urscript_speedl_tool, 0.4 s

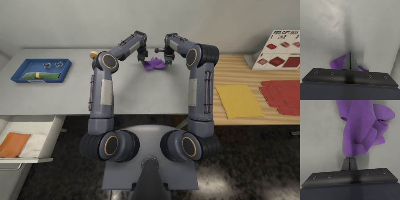R 132 604 609, 0 100 3, 1 -3 100, 2. L -57 601 657, 2 99 17, 14 -17 98, 2. Base. Head 0 63. Camera 1486, 0 89 45, 100 0 0

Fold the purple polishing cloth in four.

speedl(in_tool([-0.005, -0.009, -0.094, -0.15, 0.00, -0.01]), a=5) # right
rq_move(255) # right
speedl(in_tool([0.014, -0.029, -0.099, -0.05, 0.02, -0.08]), a=5) # left
rq_move(255) # left
set_base([0.000, 0.000, 0.000])
set_head([0.00, 0.00])
